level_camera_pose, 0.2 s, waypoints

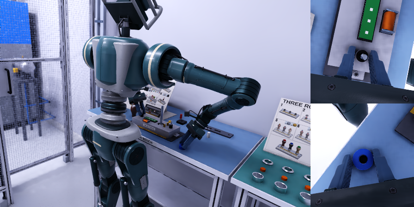R 183 515 984, -54 83 -10, -17 0 98, 36. L -45 475 1275, 37 88 -31, -63 0 -77, 25. Base. Camera 540, 2 30 95, 100 -8 0
R546629496446583490483500598036 L489619569537588469437500423025 B500500500

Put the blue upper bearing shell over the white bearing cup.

R546629496446583490483500598001 L489619569537588469437500423034
